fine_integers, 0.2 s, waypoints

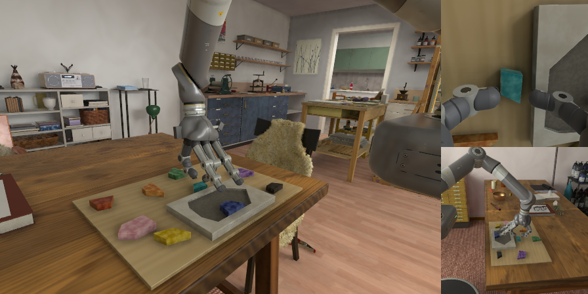R 551 177 802, -15 -1 -99, -99 -3 15, 33, tips 0 -29 158, 30 122 159, 0 27 161, -30 122 159. Camera 42 543 1070, 73 -63 -27, -64 -77 4
55052,17658,80239,21742,-21029,-1572,3252,0,-2881,15778,3034,12221,15927,0,2701,16053,-3034,12220,15929

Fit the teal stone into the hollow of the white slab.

55033,17675,80266,21818,-20999,-1565,3334,0,-2931,15794,3034,12525,15635,0,2673,16040,-3034,12524,15635
